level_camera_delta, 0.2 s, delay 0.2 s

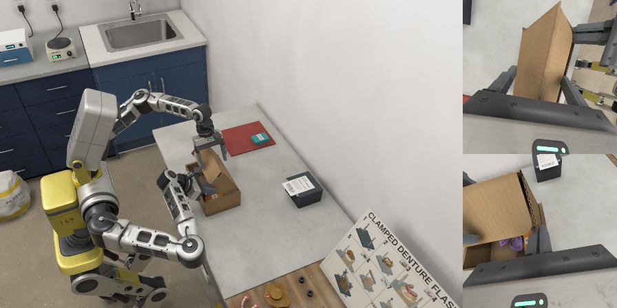R -84 1103 987, 73 60 32, 40 0 -92, 2. L -84 1057 1098, 18 94 -30, -92 5 -39, 89. Base. Camera 1242, -1 68 73, 100 1 0

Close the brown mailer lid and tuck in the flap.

R500500500500500500498 L504505502499500502499 B500500500
